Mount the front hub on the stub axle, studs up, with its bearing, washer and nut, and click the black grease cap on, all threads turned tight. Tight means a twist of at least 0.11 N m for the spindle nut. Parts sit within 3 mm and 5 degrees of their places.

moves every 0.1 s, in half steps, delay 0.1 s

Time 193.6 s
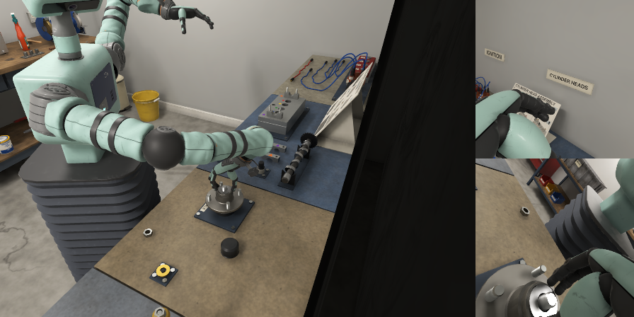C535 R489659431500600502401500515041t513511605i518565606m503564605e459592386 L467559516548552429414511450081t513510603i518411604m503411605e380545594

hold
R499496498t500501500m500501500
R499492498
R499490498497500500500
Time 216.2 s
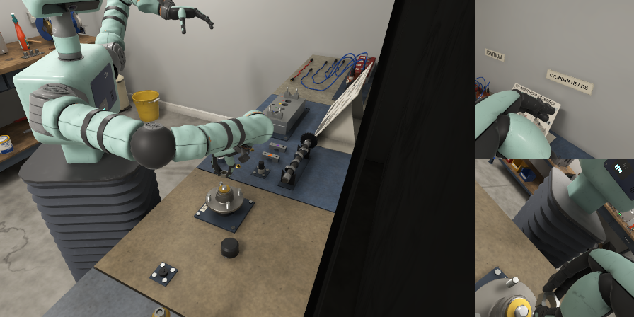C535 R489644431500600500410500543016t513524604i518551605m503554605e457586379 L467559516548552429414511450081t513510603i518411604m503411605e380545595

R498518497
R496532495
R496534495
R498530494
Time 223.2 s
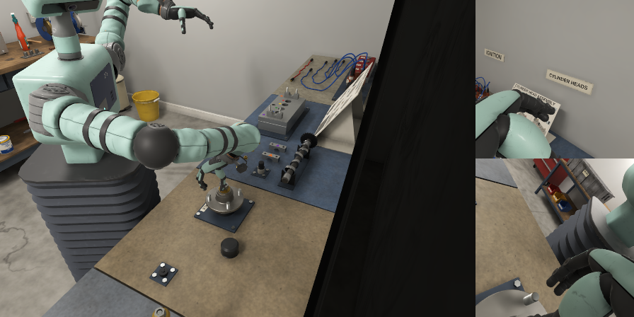C535 R479656429501600500400501505038t518512605i518563605m503562605e457587381 L466559516548552429414512450081t513510603i518411604m503411605e380545594

R514498530500476500500t494505499
R528498519500476500500t493499500
R535498505500476500500t494495501
R532500489500478500500t497491502
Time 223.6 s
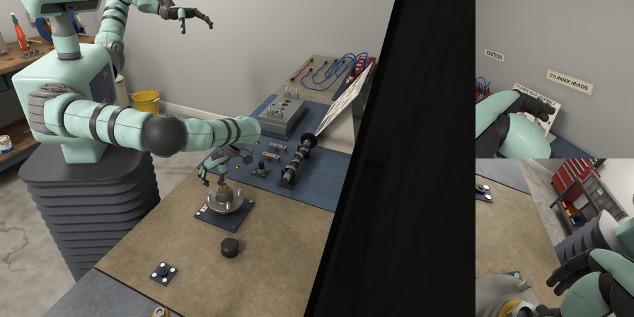C535 R482656434500600500401500486025t512525603i518563605m503562605e461586389 L466559517548552429414512450081t513510603i518411604m503411605e380545594

R526500472499478498500t500490502
R513500462499478498500t502491501
R499498460502478499500t505495501
R481498467502478499500t507499500
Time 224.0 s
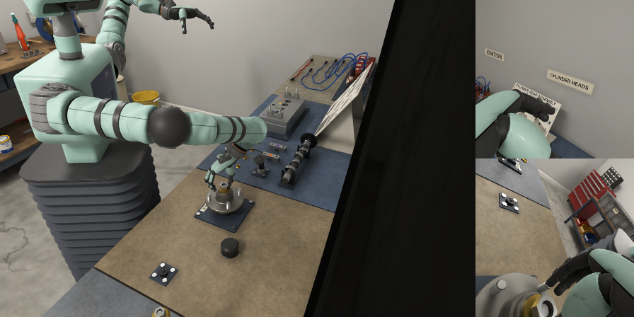C535 R487656429500600500405500470038t507511604i518563605m503562605e462583392 L467559517548552429414511450081t513510603i518411604m503411605e380545594

R468498477499478498500t506503500
R464496493499478498500t504507500
R466496509500478500500t500509500
R479498525498476501500t497509499
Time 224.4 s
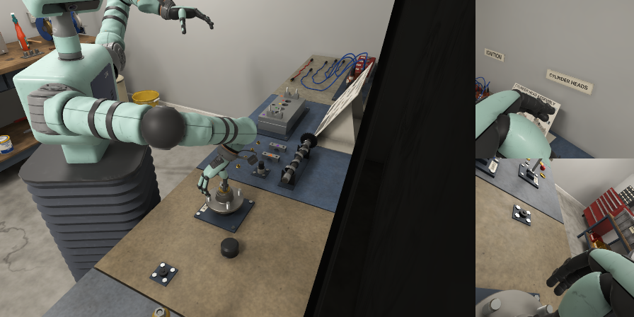C535 R481656424501600500411501454038t519511605i518563605m503562605e460580388 L467559516548552429414511450081t513510603i518411604m503411605e380545595

R495498535498476501500t493505499
R514498540500478500500t493501500
R532498536500478500500t494497500
R543498512500476500500t497495501
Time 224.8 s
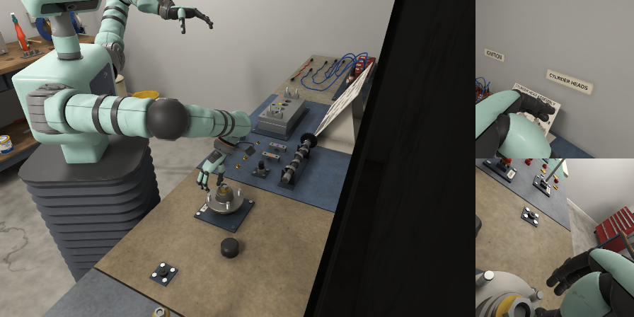C535 R482656431500600500420500439029t513521604i518563605m503562605e462579394 L466559516548552429414512450081t513510603i518411604m503411605e380545594

R546496487502478499500t500496500
R526496482502488499500
hold
R498496497
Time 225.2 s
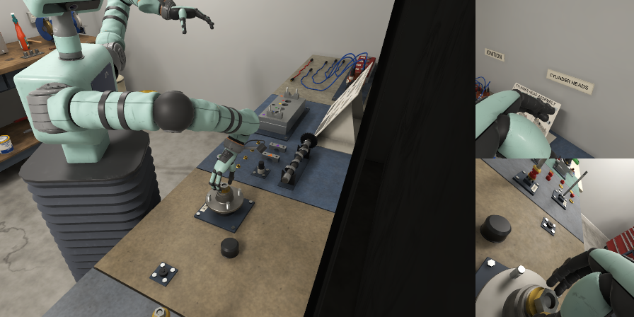C535 R489656430500600500429500430033t512516604i518563605m503562605e464578400 L467559517548552429414511450081t513510603i518411604m503411605e380545594

hold
R499498498
R496498483
R494498467498500501500
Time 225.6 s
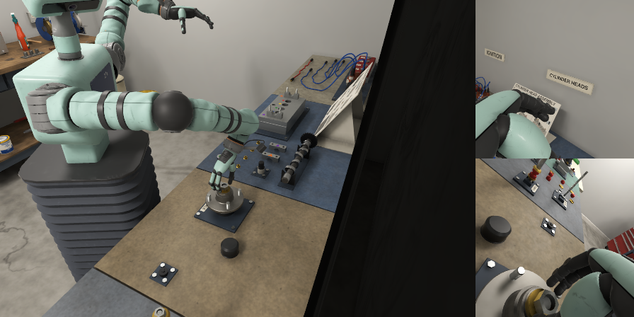C535 R489656430501600500429501430034t512516604i518563605m503562605e464578400 L467559517548552429414511450081t513510603i518411604m503411605e380545594

R484498464
R473496470
R463496483t500504500
R459498500t498506500
